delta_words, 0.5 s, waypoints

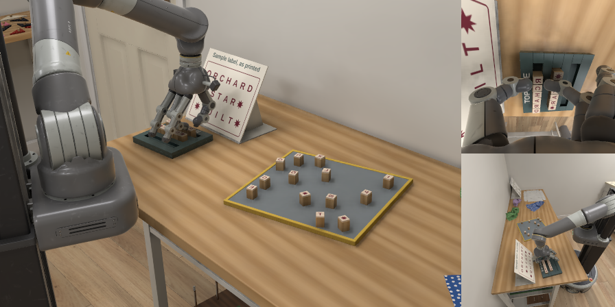R -149 705 1641, -7 99 -7, -70 -10 -70, 20, tips 0 -23 157, 30 113 166, 0 21 160, -30 111 167. Base. Camera 748, -2 44 90, 100 5 0

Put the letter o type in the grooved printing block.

R right 15 up 35 near 13 cw 4 open 1t500500500i500511491m500500500r500513490 B500500500
